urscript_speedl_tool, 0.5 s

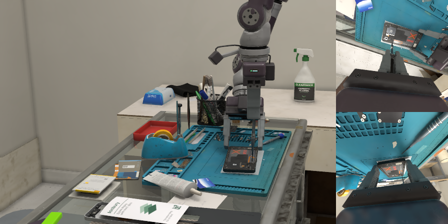R 177 461 1357, -12 80 -59, 98 0 -19, 74. L 186 348 1248, 0 100 0, 13 0 99, 14. Base. Camera 486, -1 26 96, 100 3 0

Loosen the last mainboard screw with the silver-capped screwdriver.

speedl(in_tool([0.000, 0.000, 0.000, 0.00, 0.00, 0.00]), a=5) # right
rq_move(71) # right
speedl(in_tool([-0.005, 0.004, 0.006, 0.00, 0.00, 0.00]), a=5) # left
rq_move(255) # left
set_base([0.000, 0.000, 0.000])
